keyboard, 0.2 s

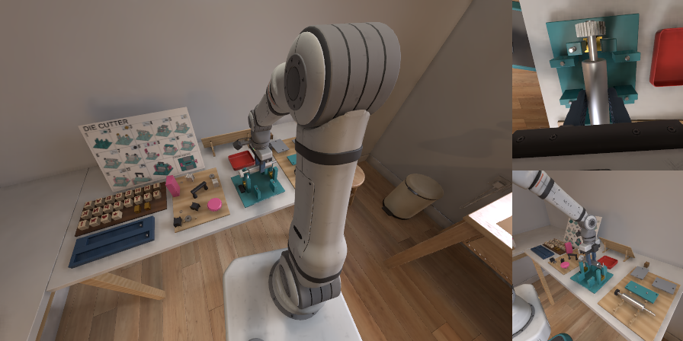R 15 533 491, 0 100 0, -43 0 90, 29. Base. Camera 657, 0 75 66, 100 0 0

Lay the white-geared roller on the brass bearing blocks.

> f13 s1 j1 x29
